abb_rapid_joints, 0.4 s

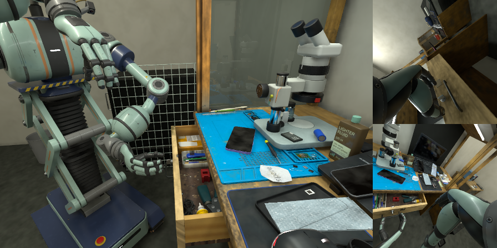R joints 106 30 -84 111 -110 92 -101, 531 -57 346, 0 0 -100, 100 0 0, 96, tips 15 -12 123, 21 106 124, 4 106 125, -13 107 122. L joints 58 14 -109 92 -32 -97 23, 571 64 62, 71 70 0, -70 71 0, 58, tips 15 -10 124, 21 -83 126, 4 -84 125, -12 -83 122. Torso joints 258. Camera 973 -270 428, -59 69 -41, 77 64 -3
T_ROB_R: MoveAbsJ [105.7,30.2,-84.0,110.7,-109.6,91.7,-100.9], vmax, fine, tool0;
T_ROB_R: g_MoveTo 96.0;
T_ROB_R: Set_thumb [14.9,-12.0,123.1];
T_ROB_R: Set_index [21.1,105.6,124.2];
T_ROB_R: Set_middle [3.9,106.3,125.3];
T_ROB_R: Set_ring [-12.6,106.7,121.6];
T_ROB_L: MoveAbsJ [58.4,14.5,-109.1,92.3,-32.0,-97.2,22.6], vmax, fine, tool0;
T_ROB_L: g_MoveTo 58.3;
T_ROB_L: Set_thumb [15.1,-10.2,124.3];
T_ROB_L: Set_index [20.9,-83.4,125.7];
T_ROB_L: Set_middle [4.1,-83.6,125.0];
T_ROB_L: Set_ring [-12.4,-83.5,121.6];
Set_torso [258.3];

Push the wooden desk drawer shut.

T_ROB_L: MoveAbsJ [58.5,15.0,-109.0,91.9,-32.0,-96.4,22.9], vmax, fine, tool0;
T_ROB_L: g_MoveTo 58.7;
T_ROB_L: Set_thumb [14.6,-10.2,124.3];
T_ROB_L: Set_index [20.8,-84.2,125.7];
T_ROB_L: Set_ring [-12.4,-83.6,121.6];
